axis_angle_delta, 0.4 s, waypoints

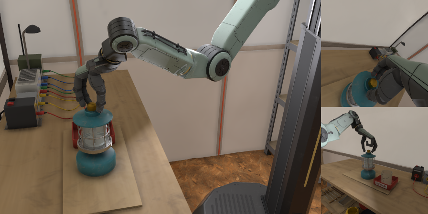R 650 299 237, 0 0 -100, 78 -62 0, 45, tips 19 25 149, 31 89 150, 8 89 150, -13 48 76. Base. Camera 407 1183 698, 4 -89 -46, -100 -6 2

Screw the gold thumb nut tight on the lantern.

position: 0.0 0.0 1.9; rotation: -0.45 -0.26 0.86 0.3; gripper: 4.5; thumb: 0.1 -0.2 -0.1; index: 0.0 0.0 0.0; middle: 0.0 0.0 0.0; ring: 0.0 0.1 0.3
base: 0.1 0.0 0.0
